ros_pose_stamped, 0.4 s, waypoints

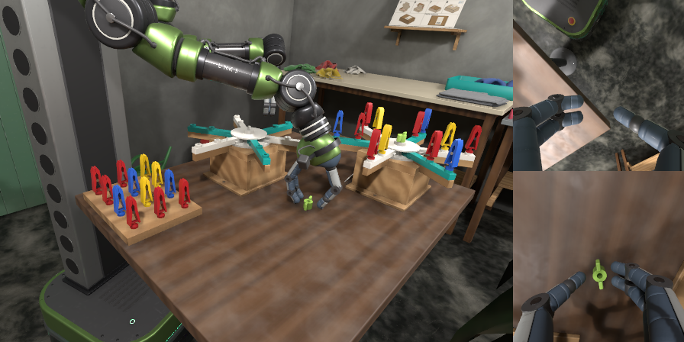R 610 16 8, -4 0 -100, -100 0 4, 36, tips 0 -27 145, 12 26 147, -12 26 147. L 303 441 56, 0 0 -100, -47 88 0, 37, tips 0 28 130, 12 -27 131, -12 -26 131. Base. Camera 770 -590 354, -40 82 -42, 89 46 5
right_pose: {position: {x: 0.6104, y: 0.0158, z: 0.0077}, orientation: {x: 0.707, y: -0.707, z: -0.013, w: 0.016}}
right_gripper: {position: 0.0355}
right_thumb: {thumb_x: 0.0000, thumb_y: -0.0268, thumb_z: 0.1453}
right_index: {index_x: 0.0115, index_y: 0.0259, index_z: 0.1466}
right_middle: {middle_x: -0.0115, middle_y: 0.0257, middle_z: 0.1469}
left_pose: {position: {x: 0.3029, y: 0.4412, z: 0.0559}, orientation: {x: 0.241, y: -0.971, z: 0.000, w: 0.001}}
left_gripper: {position: 0.0374}
left_thumb: {thumb_x: 0.0000, thumb_y: 0.0279, thumb_z: 0.1296}
left_index: {index_x: 0.0115, index_y: -0.0269, index_z: 0.1309}
left_middle: {middle_x: -0.0115, middle_y: -0.0265, middle_z: 0.1309}
base: {forward: 0.0000, left: 0.0000, turn_left: 0.000}

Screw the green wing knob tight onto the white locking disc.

right_pose: {position: {x: 0.6099, y: 0.0156, z: 0.0057}, orientation: {x: 0.707, y: -0.707, z: -0.013, w: 0.015}}
right_gripper: {position: 0.0285}
right_thumb: {thumb_x: 0.0000, thumb_y: -0.0218, thumb_z: 0.1453}
right_index: {index_x: 0.0115, index_y: 0.0209, index_z: 0.1466}
right_middle: {middle_x: -0.0115, middle_y: 0.0197, middle_z: 0.1470}
left_pose: {position: {x: 0.3027, y: 0.4412, z: 0.0560}, orientation: {x: 0.241, y: -0.971, z: 0.000, w: 0.001}}
left_gripper: {position: 0.0377}
left_thumb: {thumb_x: 0.0000, thumb_y: 0.0277, thumb_z: 0.1297}
left_index: {index_x: 0.0115, index_y: -0.0272, index_z: 0.1308}
left_middle: {middle_x: -0.0115, middle_y: -0.0265, middle_z: 0.1308}
base: {forward: 0.0000, left: -0.0001, turn_left: 0.000}
